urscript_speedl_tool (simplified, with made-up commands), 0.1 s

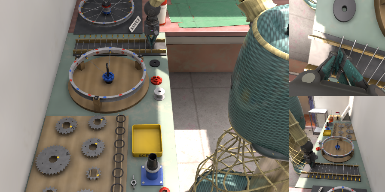R 39 1091 1465, -1 100 0, -100 -1 -1, 1. Base. Camera 1130, 0 72 70, 100 0 0

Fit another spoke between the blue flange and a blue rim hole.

speedl(in_tool([-0.003, 0.000, -0.022, 0.00, 0.00, 0.00]), a=5)
rq_move(255)
set_base([0.000, 0.000, 0.00])
